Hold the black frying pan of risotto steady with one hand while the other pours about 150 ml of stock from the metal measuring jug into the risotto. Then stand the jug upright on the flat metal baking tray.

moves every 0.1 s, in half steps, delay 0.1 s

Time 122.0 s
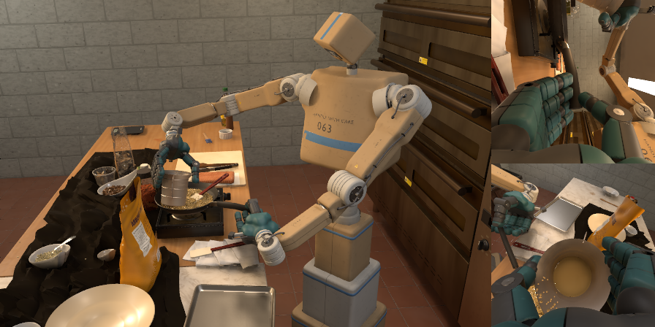C523 R427669630514557419407479470113t500427680i543565683m514565683r486565683l457565683e481628739 L497699609475500597500400500008t500524680i543489683m514489683r486489683l457489683e580661579

R522478469511500498500 Lt500502500i500498500m500498500r500498500l500498500
R530482456513500496500 Lt500502500i500498500m500498500r500498500l500498500
R536488447513500496500 Lt500503500i500498500m500498500r500498500l500498500
R539494438511498496500 Lt500509501i500488500m500492499r500492499l500489500
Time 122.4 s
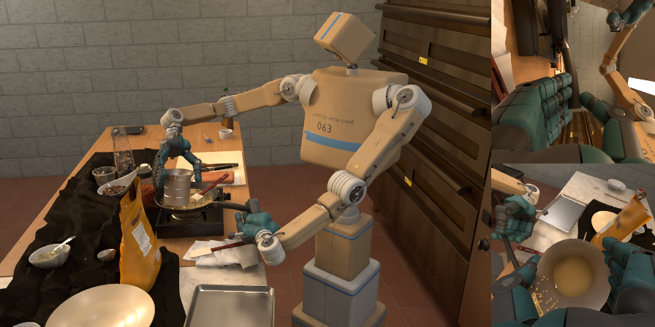C523 R431667623516563424406485468113t500427680i543565683m514565683r486565683l457565683e479630733 L497699609475500597500400500013t500525680i543486684m514486684r486486684l457486684e580661579

R543498430511498496500 Lt500514500i500483499m500481499r500481499l500483499
R544502424511500498500 Lt500519501i500482500m500474499r500474499l500482500
R544506420509500497500 Lt500521500i500479500m500478500r500478500l500479500
R546510421507500497500 Lt500522500i500481500m500480500r500480500l500481500
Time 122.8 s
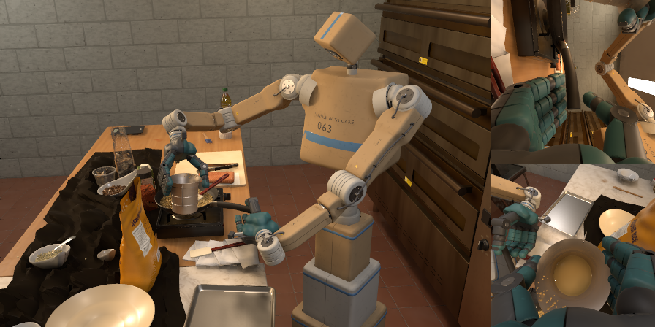C523 R439668608518569430406491467113t500427680i543565683m514565683r486565683l457565683e477642718 L497699609475500597500400500039t500536680i543471683m514471683r486471683l457471683e580661579

R544512420507500497500 L510494502t500521500i500482500m500482500r500482500l500482500
R542514420506500499500 L521492496t500514500
R542516420506500499500 L533490485t500507500
R542516420506502499500 L545490475t500501500
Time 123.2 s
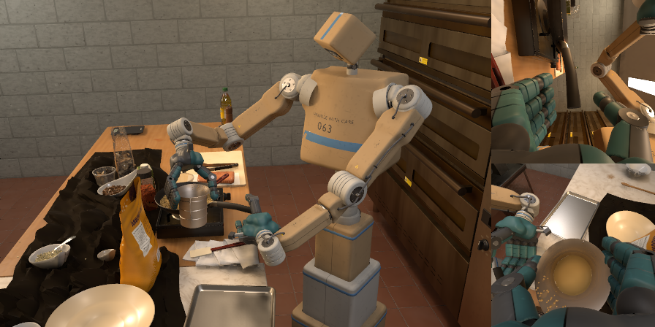C523 R448672590520572433406495466113t500427680i543565683m514565683r486565683l457565683e480655697 L498699608476500597500400500082t500557681i543449684m514449684r486449684l457449684e581662579

R540516420 L552490468t500499500
R538518419504502501500 L561488462
R538520421504502499500 L564482458502500502500
R536520421 L567474455499498504500
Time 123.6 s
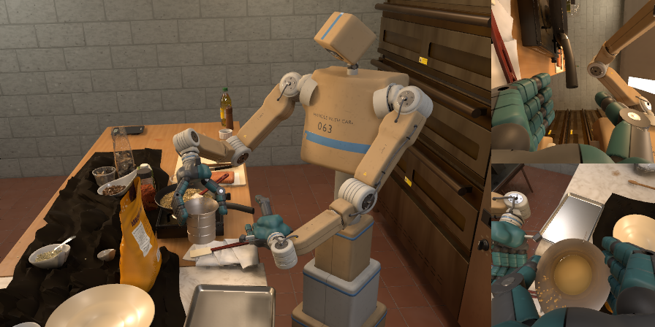C523 R456678571520574436406498467113t500427680i543565683m514565683r486565683l457565683e487662676 L508698601475501597500400501086t500558681i543447684m514447684r486447684l457447684e591670580

R536522421502502500500 L565466454497496506500
R536522421502502500500 L564460456497494508500
R534520421 L562456458496494510500
R532522420 L560454458496494510500
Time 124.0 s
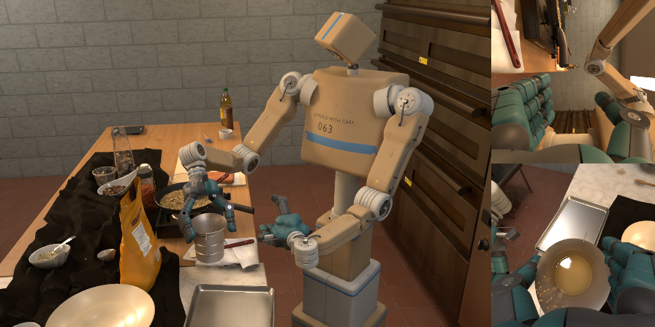C523 R463684553521575437405500468113t500427680i543565683m514565683r486565683l457565683e495664658 L521692590471503596503400504085t500558681i543447684m514447684r486447684l457447684e604676580

R532524422502502502500 L558454457496492510500
R531528424502504500500 L556454459494492509500
R531528426 L554456461496494510500
R527532436 L547460465497496508500
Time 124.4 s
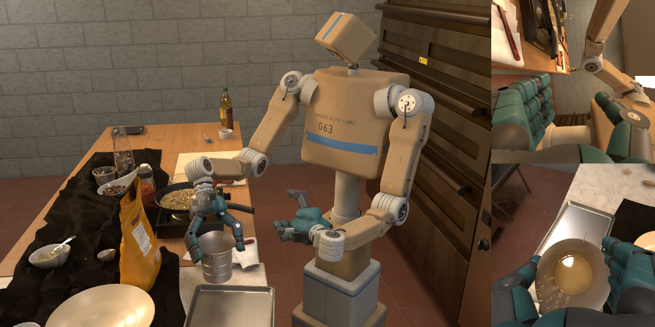C523 R470692535521576438405501469113t500427680i543565683m514565683r486565683l457565683e502661643 L534682580464506593509401510085t500558681i543446684m514446684r486446684l457446684e618680576

R522532445 L539466472497496506500
R517534460 L532472479499496506500
R511534471 L523480484499496504500
R507532485 L511486494
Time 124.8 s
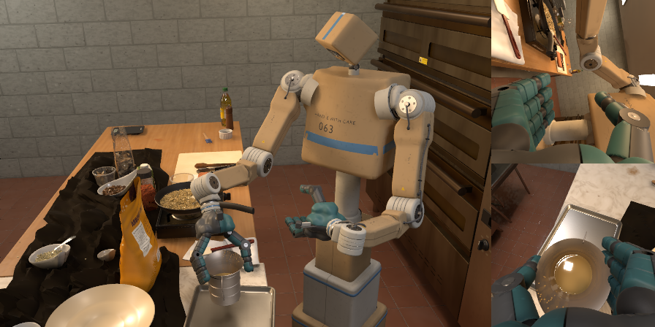C523 R476700521521576438405501469113t500427680i543565683m514565683r486565683l457565683e506656633 L542676573460508591513402514085t500558681i543446684m514446684r486446684l457446684e627680571

R501526492498504502500
R498520500 L499498504
R499514504 L499498504
R501504506
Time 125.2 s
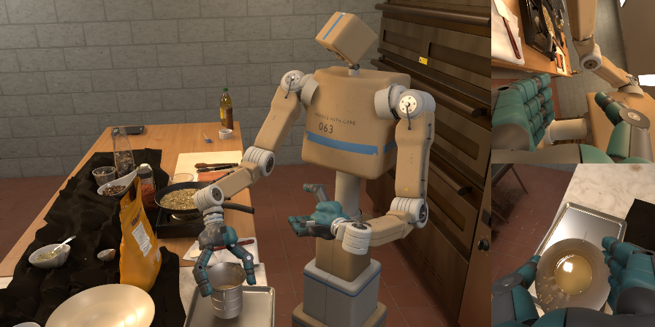C523 R477708518520576437405500470113t500427680i543565683m514565683r486565683l457565683e507655631 L544674572459508591513402514085t500558681i543446684m514446684r486446684l457446684e629679570

hold
hold
hold
hold
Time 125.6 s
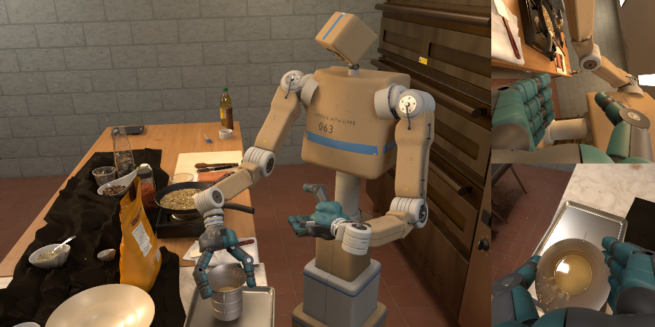C523 R477709518519575437404500470113t500427680i543565683m514565683r486565683l457565683e508655631 L544674572459507591513402514085t500558681i543446684m514446684r486446684l457446684e629679570

hold
hold
L497498506
hold
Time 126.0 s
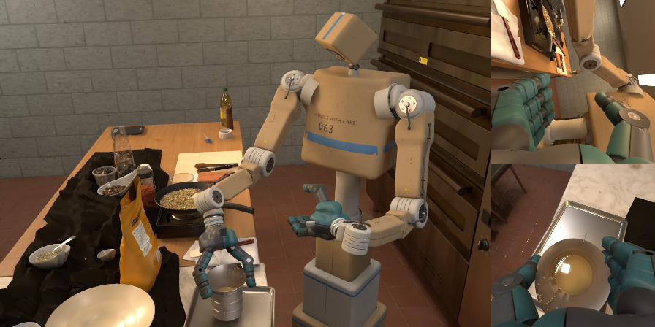C523 R476709518519575437404500471113t500427680i543565683m514565683r486565683l457565683e508655631 L544674572459507591513402514085t500558681i543446684m514446684r486446684l457446684e629679570

hold
hold
L501496504
R501498504
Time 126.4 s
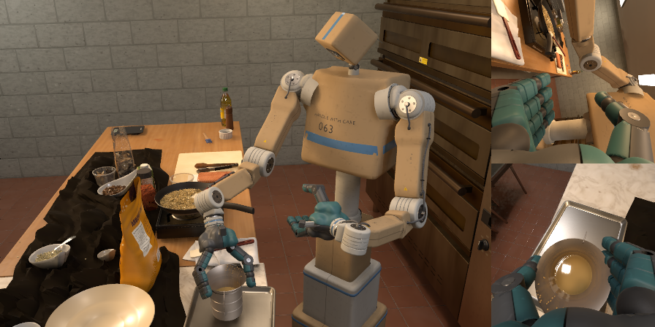C523 R476709518519575437404500471113t500427680i543565683m514565683r486565683l457565683e508655631 L543674572459507591513402514085t500558681i543446684m514446684r486446684l457446684e629679570

R501502504
R501502506
R503500507
R503500507
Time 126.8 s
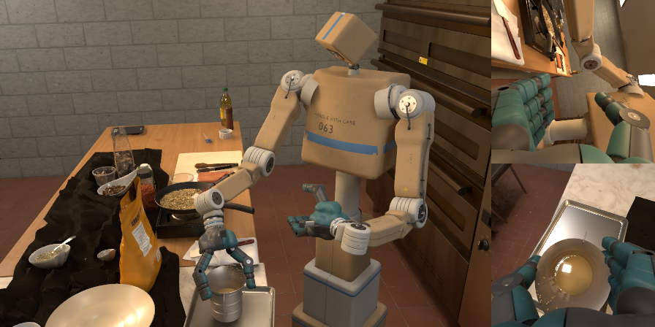C523 R476711518519575437404500470113t500427680i543565683m514565683r486565683l457565683e507655631 L543674572459507591513402514085t500558681i543446684m514446684r486446684l457446684e629679570

R503500505
R501500504
R501500506
R501492506
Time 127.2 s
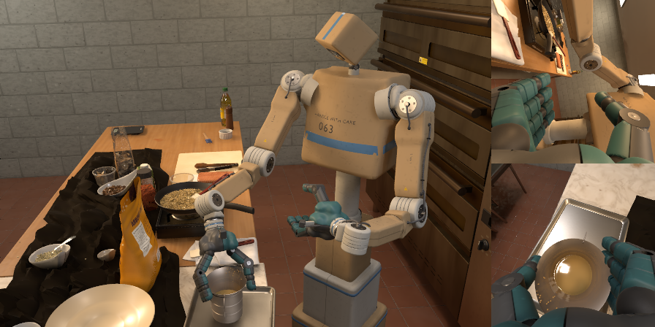C523 R476712517519575437404500470113t500427680i543565683m514565683r486565683l457565683e508655630 L543674572459507591513402514085t500558681i543446684m514446684r486446684l457446684e629679570

hold
hold
hold
hold
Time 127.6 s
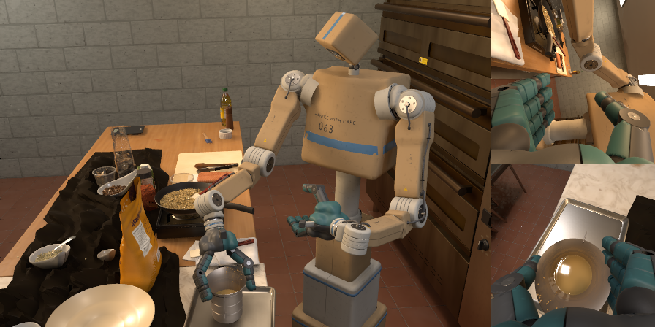C523 R476712518519576437404500471113t500427680i543565683m514565683r486565683l457565683e508655630 L543674572459507591513402514085t500558681i543446684m514446684r486446684l457446684e629679570

hold
hold
hold
hold
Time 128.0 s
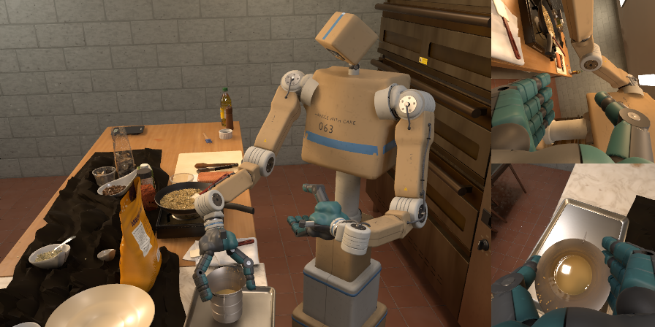C523 R476712518519576437404500471113t500427680i543565683m514565683r486565683l457565683e508655631 L543674572459507591513402514085t500558681i543446684m514446684r486446684l457446684e629679570

hold
hold
hold
hold
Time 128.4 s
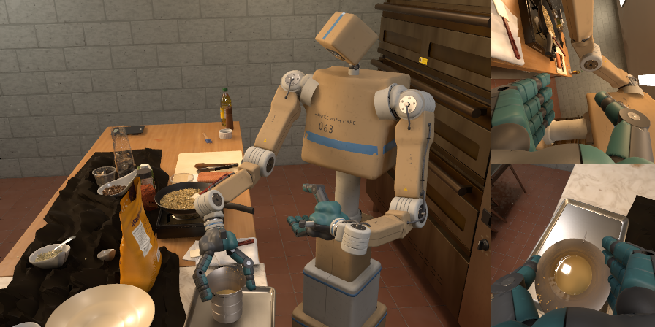C523 R476712518519575437404500471113t500427680i543565683m514565683r486565683l457565683e508655631 L543674572459507591513402514085t500558681i543446684m514446684r486446684l457446684e629679570

hold
hold
hold
hold
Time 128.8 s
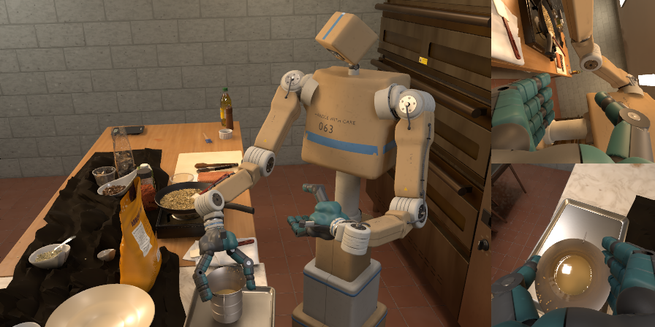C523 R476712518519575437404500471113t500427680i543565683m514565683r486565683l457565683e508655630 L543674572459507591513402514085t500558681i543446684m514446684r486446684l457446684e629679570

hold
hold
hold
hold
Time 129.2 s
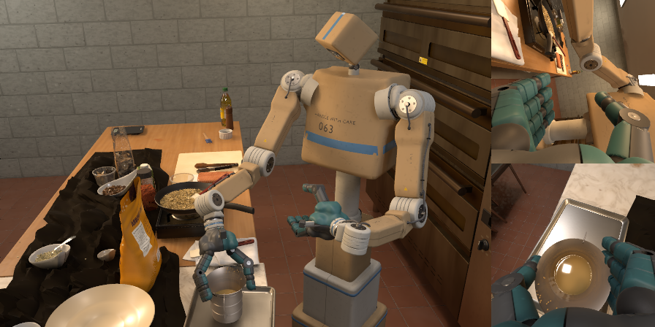C523 R476712518519575437404500471113t500427680i543565683m514565683r486565683l457565683e508655630 L543674572459507591513402514085t500558681i543446684m514446684r486446684l457446684e629679570

hold
hold
hold
hold
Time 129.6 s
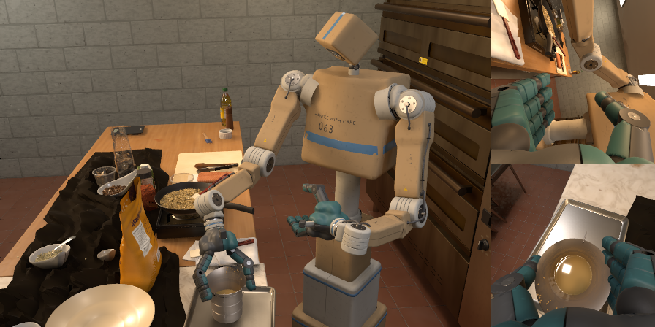C523 R476712518519575437404500471113t500427680i543565683m514565683r486565683l457565683e508655630 L543674572459507591513402514085t500558681i543446684m514446684r486446684l457446684e629679570

hold
hold
hold
hold
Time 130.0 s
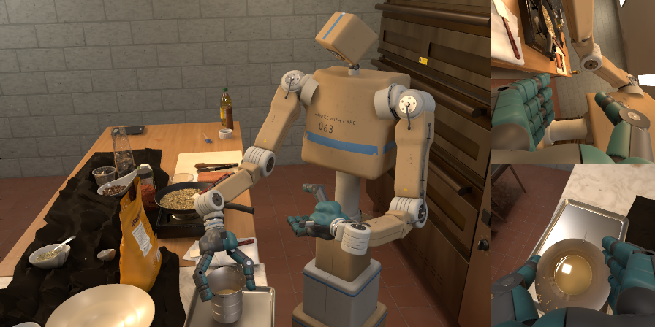C523 R476712518519575437404500471113t500427680i543565683m514565683r486565683l457565683e508655630 L543674572459507591513402514085t500558681i543446684m514446684r486446684l457446684e629679570

hold
hold
hold
hold
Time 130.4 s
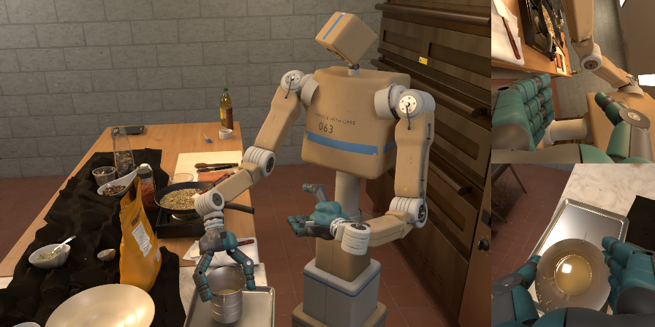C523 R476712518519575437404500471113t500427680i543565683m514565683r486565683l457565683e508655630 L543674572459507591513402514085t500558681i543446684m514446684r486446684l457446684e629679570

hold
hold
hold
hold
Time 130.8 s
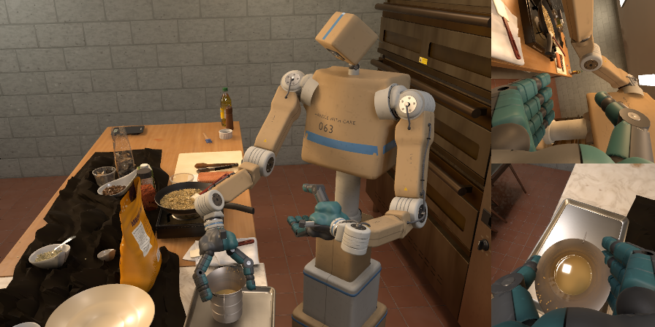C523 R476712518519575437404500471113t500427680i543565683m514565683r486565683l457565683e508655630 L543674572459507591513402514085t500558681i543446684m514446684r486446684l457446684e629679570

hold
hold
hold
hold
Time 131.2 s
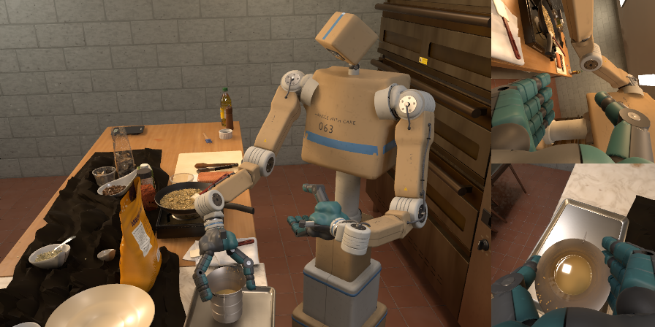C523 R476712518519575437404500471113t500427680i543565683m514565683r486565683l457565683e508655630 L543674572459507591513402514085t500558681i543446684m514446684r486446684l457446684e629679570

hold
hold
hold
hold
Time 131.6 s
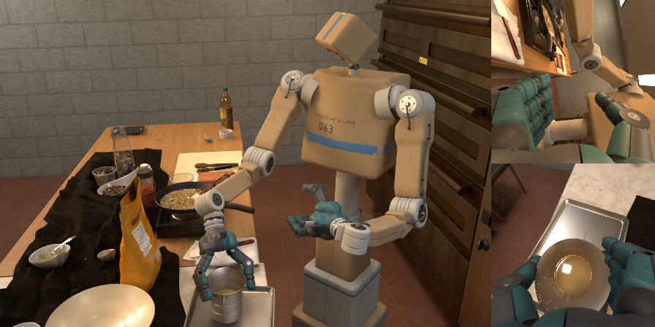C523 R476712518519575437404500471113t500427680i543565683m514565683r486565683l457565683e508655630 L543674572459507591513402514085t500558681i543446684m514446684r486446684l457446684e629679570

hold
hold
hold
hold
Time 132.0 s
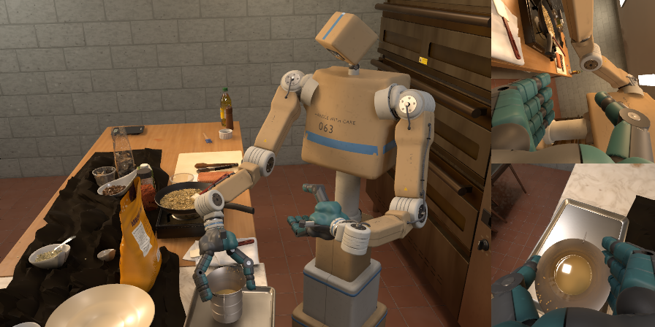C523 R476712518519575437404500471113t500427680i543565683m514565683r486565683l457565683e508655630 L543674572459507591513402514085t500558681i543446684m514446684r486446684l457446684e629679570

hold
hold
hold
hold
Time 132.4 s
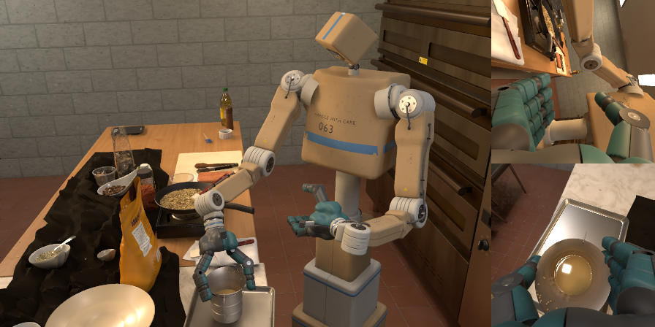C523 R476712518519575437404500471113t500427680i543565683m514565683r486565683l457565683e508655630 L543674572459507591513402514085t500558681i543446684m514446684r486446684l457446684e629679570

hold
hold
hold
hold
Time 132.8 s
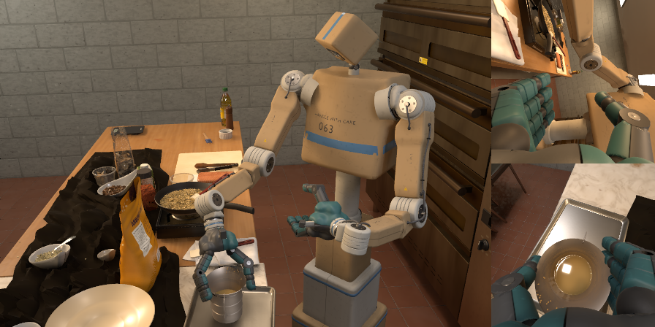C523 R476712518519575437404500471113t500427680i543565683m514565683r486565683l457565683e508655630 L543674572459507591513402514085t500558681i543446684m514446684r486446684l457446684e629679570

hold
hold
hold
hold
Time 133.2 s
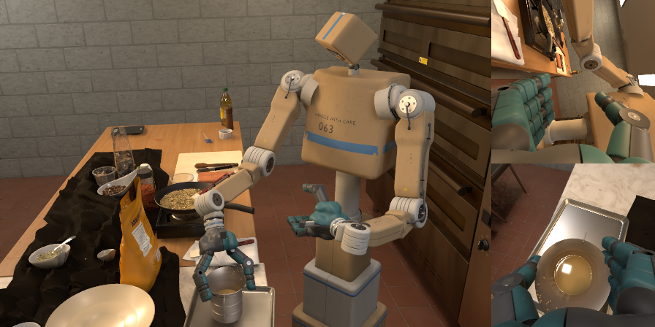C523 R476712518519575437404500471113t500427680i543565683m514565683r486565683l457565683e508655630 L543674572459507591513402514085t500558681i543446684m514446684r486446684l457446684e629679570

R503494507
hold
hold
hold
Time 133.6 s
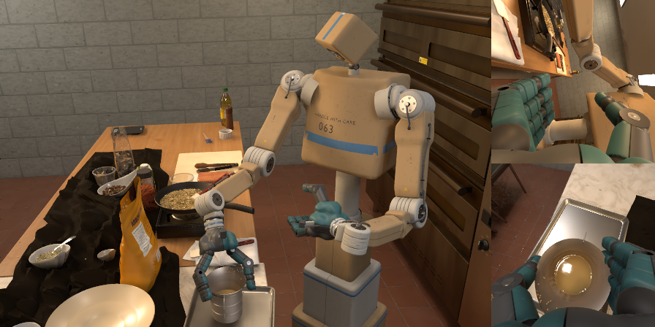C523 R476712518519575437404500471113t500427680i543565683m514565683r486565683l457565683e508655631 L543674572459507591513402514085t500558681i543446684m514446684r486446684l457446684e629679570

hold
hold
Rt500520502i500491501l500491501
R501496506t500510501i500496500m500495500r500495500l500496500
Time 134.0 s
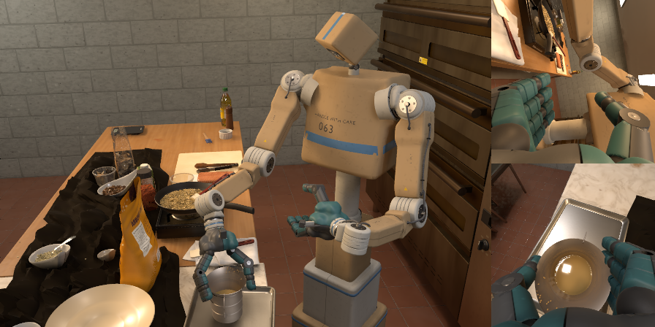C523 R476712518519575437404500470113t500427680i543565683m514565683r486565683l457565683e508655631 L543674572459507591513402514085t500558681i543446684m514446684r486446684l457446684e629679570

R501496506500500498500t500499500i500501500m500501500r500501500l500501500
hold
Rt500499500i500501500m500501500r500501500l500501500
Rt500499500i500502500m500502500r500502500l500502500
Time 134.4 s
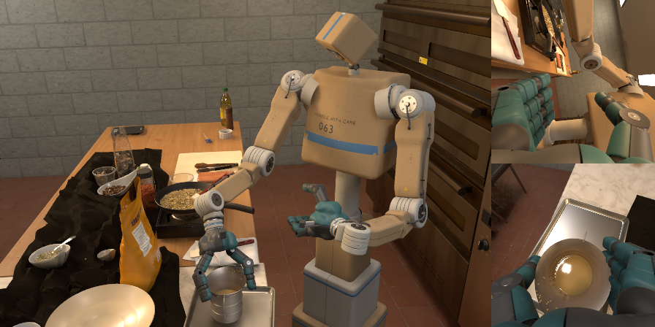C523 R476712518520575437404500470117t500424680i543567683m514567683r486567683l457567683e507655630 L543674572459507591513402514085t500558681i543446684m514446684r486446684l457446684e629679570

Rt500498500i500503500m500503500r500503500l500503500
Rt500492500i500510500m500509500r500509500l500510500
Rt500487501i500515500m500517500r500515500l500515500
Rt500480499i500517500m500521499r500517500l500517500
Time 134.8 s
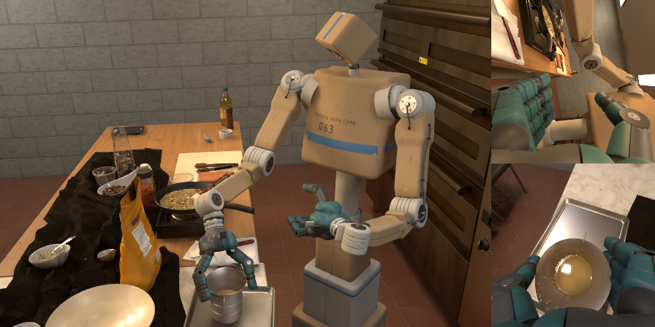C523 R476712518520575437404500470124t500421680i543571683m514571683r486571683l457571683e507655630 L543674572459507591513402514085t500558681i543446684m514446684r486446684l457446684e629679570

Rt500490501i500511500m500514500l500511500
Rt500495500i500507500m500507500r500507500l500507500
hold
Rt500501500
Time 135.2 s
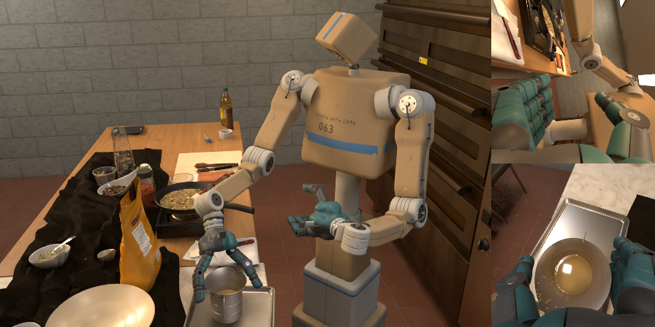C523 R476712518520575437404501471156t500406680i543588683m514588683r486588683l457588683e507654630 L543674572459507591513402514085t500558681i543446684m514446684r486446684l457446684e629679570

hold
hold
hold
hold
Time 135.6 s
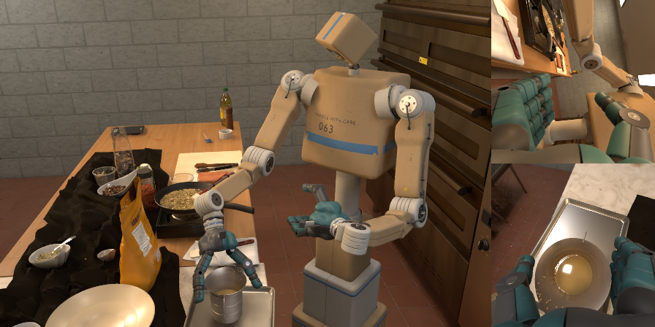C523 R476712518520575437404501471156t500408680i543589683m514589683r486589683l457589683e507654630 L543674572459507591513402514085t500558681i543446684m514446684r486446684l457446684e629679570

hold
hold
hold
hold
